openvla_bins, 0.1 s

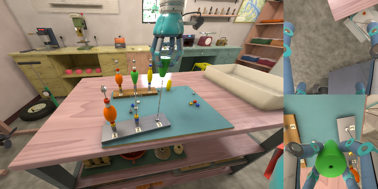R 76 -110 322, 0 83 56, -63 44 -64, 35, tips 0 -24 123, 25 0 123, 0 25 123, -25 0 123. L -429 -119 60, 0 83 56, 85 -30 43, 126, tips 0 73 123, 73 0 123, 0 -73 123, -73 0 123. Base. Head -32 34. Camera 339, 0 -82 -57

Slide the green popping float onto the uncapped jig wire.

115 130 115 128 128 128 41 128 128 128 128 128 128 128 128 128 128 128 128 128 128 128 128 128 128 255 128 128 128 128 128 128 128 128 128 128 128 128 128 128 128 128 128
